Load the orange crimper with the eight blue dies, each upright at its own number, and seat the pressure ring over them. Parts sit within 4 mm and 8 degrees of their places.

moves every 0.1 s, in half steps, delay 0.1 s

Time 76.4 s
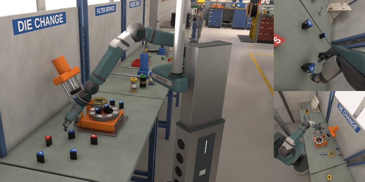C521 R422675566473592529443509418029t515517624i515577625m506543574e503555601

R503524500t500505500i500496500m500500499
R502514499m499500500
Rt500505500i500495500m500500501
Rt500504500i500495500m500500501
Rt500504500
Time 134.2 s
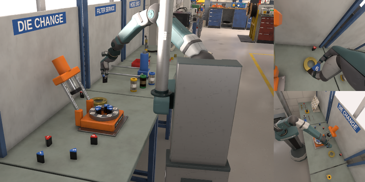C521 R453634665493599485446509583015t515525624i515565625m506545563e528532599

hold
hold
B494500501
B483500502
B471500503
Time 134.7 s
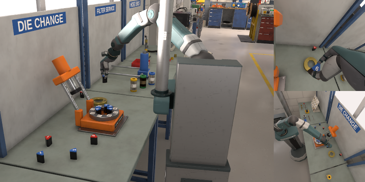C521 R453634664493599485446509583015t515525624i515565625m506545563e528532598

B460500505
B451500506
B444500507
B439499508
B436499508
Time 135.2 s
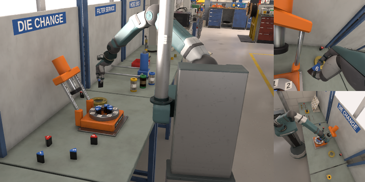C521 R449634640493599485444509582015t515525624i515565625m506545563e525532574

B435500506
B436500506
B440499508
B446499507
B455500504
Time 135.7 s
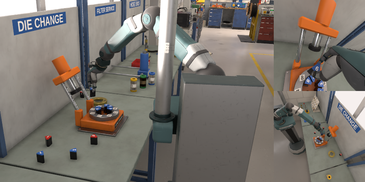C521 R443634601494599485442509581015t515525624i515565625m506545563e521532538

B464500502
B475500503
B486500502
B496500496
R501500504 B501500482
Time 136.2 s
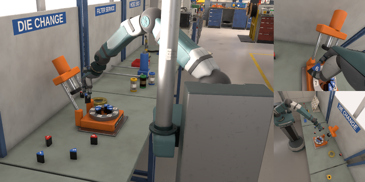C521 R441634581494599485441509580015t515525624i515565625m506545563e519532520

R504500505 B501500463
R504498502 B500500449
B500500444
B500500450
B500500463
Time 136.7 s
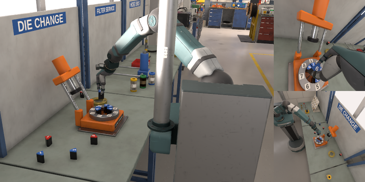C521 R460634599492599486452509588015t515525624i515565625m506545563e529532527

B500500482
R498498497
R498498497
hold
hold
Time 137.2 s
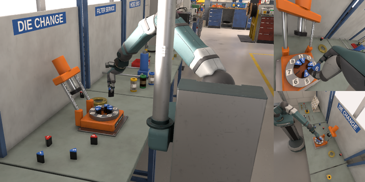C521 R469634606491599486459509591015t515525624i515565625m506545563e533532530

Rt501519495i503482495
hold
R500498500
hold
hold
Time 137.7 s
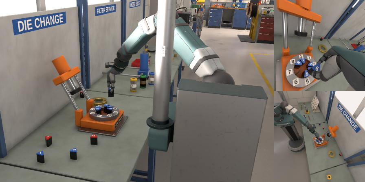C521 R469634606491599486458509591015t515525624i515566626m506545563e533532530

R495514494502496499500
R489534488503492498500
R483554483504490499500
R478566479506488498500
R480560480506488498500
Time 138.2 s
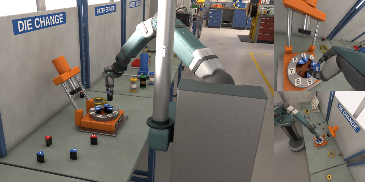C521 R467641604493599488454508589015t515525624i515566626m506545563e531535531

R487542485504490499500
R494520492
hold
hold
hold
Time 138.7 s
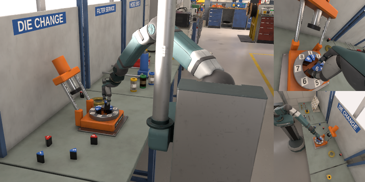C521 R464651601494599490448505585015t515525624i515566626m506545563e527540532

hold
R500504500
R500510503500498500500
R500520503
R501528502
R500528500500500500500
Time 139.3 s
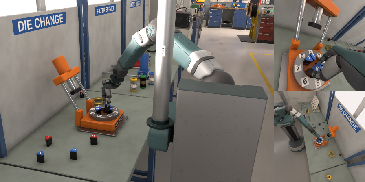C521 R464654602495599490448506585015t515525624i515566626m506545563e527542532

R500522500
R502520499
R502516499
R500518500
R500520500
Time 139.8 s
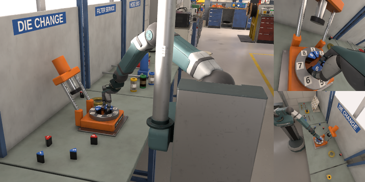C521 R464661602495599490448506585015t515525624i515566626m506545563e525546534

R500516500
R501510502
R502504499
R502500499
hold
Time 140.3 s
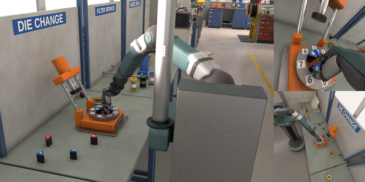C521 R463664602495599490448505585015t514525624i515566626m506545563e525549535

hold
R500500500t501510498i501491498
Rt499500500i500499500
Rt500498500i500502500
Rt500496500i500504500
Rt500494500i500508500m500499503
Rt501495500m500499507
Rt501498500i500504500m500498507
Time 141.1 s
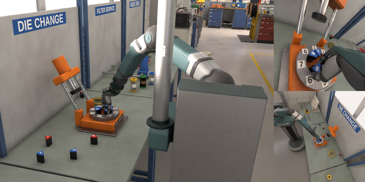C521 R463664602495599490448505585024t514520624i515572626m506544564e525550535

Rt501501500i500500499m500499507
R502496499t500491500i500509499m500500505
R502490499t500491500
R500480497
R497468492497504502500m500500501
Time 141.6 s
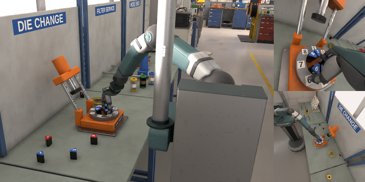C521 R464663602495599491448505585036t515512624i515582625m506543573e525549535

R492466479489514505500
R486472456477528509500
R479488434468542513500
R472506414461554514500
R468518402458562513500
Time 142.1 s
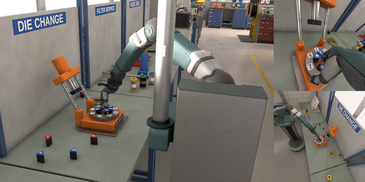C521 R459657590482595475470519593038t515510624i515584625m506543574e524542530

R467522396458564511500
R467522393457564506500
R466520391460566502500
R465520390464566499500
R465520390468564496500
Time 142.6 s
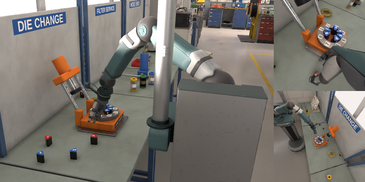C521 R449662561455580461523553581038t515510624i515584625m506543574e517540521

R463520388471564491500
R463520388475564489500
R464518393479562485500
R466516401484556485500
R473512421491544487500
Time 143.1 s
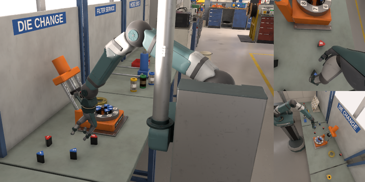C521 R439667531442577474566563540038t515510624i515584625m506543574e507542507

R483508446496530491500
R491504470498518494500
R496500488
hold
R500500500500500500500
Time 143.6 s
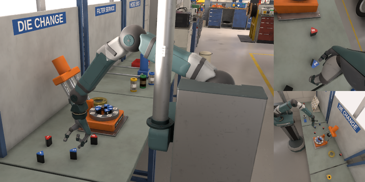C521 R435669521442580483576560523038t515510624i515584625m506543574e502545500

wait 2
R501510502
R501522502
R501538502
R503550500
R503546500
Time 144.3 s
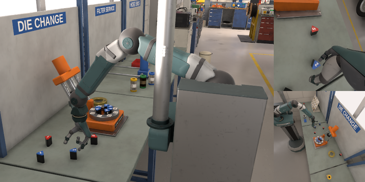C521 R435674521442580483576560523038t515510624i515584625m506543574e500549500

R501536502t500506500i500494500
R501524502
R500514500
Rt500504500i500495500
Ri500496501
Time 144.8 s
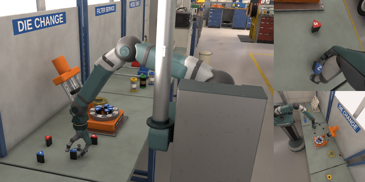C521 R435682522442580483576560523030t515515624i515577625m506543574e498555501

Rt500503500i500496501
Rt500504500i500499500
Ri501496499
Rt501513498i501487497m500500498
Rt502521495i502479495m500500497
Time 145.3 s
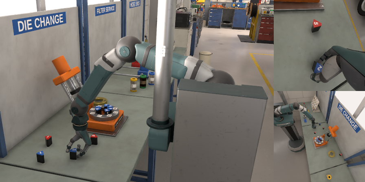C521 R435683522442580483576560523026t515518625i515574625m506543574e498556501

Rt502523494i502479494m500500497
R500496500500498500500t502520494i503480494m500500497
R500492500500496500500m500500497
R501486502501488502500t501519495m500500497
R501480502502476506500t501518495i503479493m500500497
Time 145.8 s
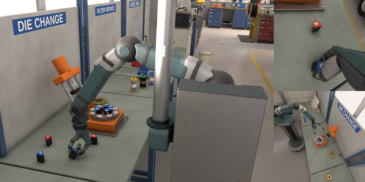C521 R435682522443580482576560524014t516526623i516568625m506543570e498555501

R501482504504456509500m500500497
R499488506507436510500
R496492508510424510500m500500497
R496496505514418512500
R495498504517414513500
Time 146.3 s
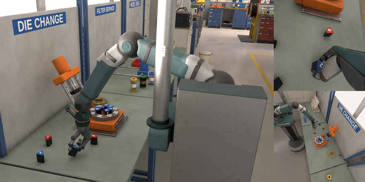C521 R435679522451577460552563558014t515527623i516568625m506544565e500551503

R494498502520412510500m500501499
R494498502523412508500
R493498500525412507500
R493498497527412507500
R494496495529412506500
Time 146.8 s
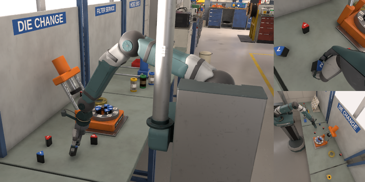C521 R435679522484584448484550585015t515527623i516568625m506544563e501551504

R494496492532412504500
R494496492535414504500
R494496492534420503500
R496496491531428502500t503518495m500501499
R499498491524446502500
